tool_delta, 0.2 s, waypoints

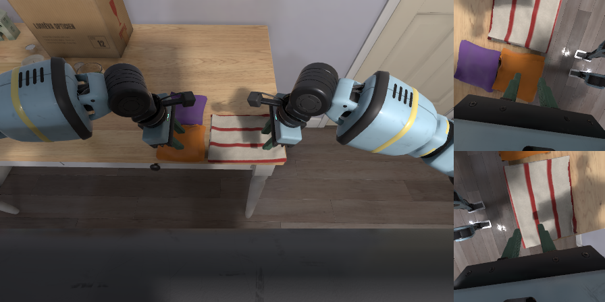R 106 477 336, -24 96 17, 0 -17 99, 35. L -124 476 336, 25 95 18, 1 18 -98, 35. Base. Head 0 58. Camera 1336, 0 85 53, 100 0 0

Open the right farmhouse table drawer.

R499503502501500500500 L500497502499500500500 B503499500
